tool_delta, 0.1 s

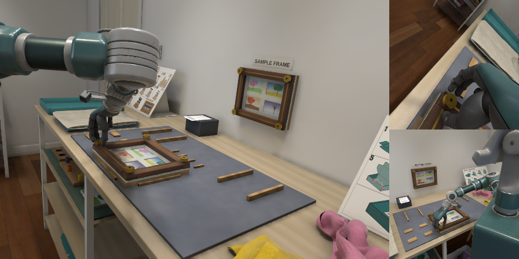R -288 324 907, 0 100 1, -70 -1 71, 35, tips 15 22 124, 24 72 125, 6 72 125, -10 40 66, -21 39 59. Base. Camera 1188, 3 27 96, 100 -10 0

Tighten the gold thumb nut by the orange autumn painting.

R500500500500500500494t500505500i500495500m500495500r500500500l500500500 B500500500
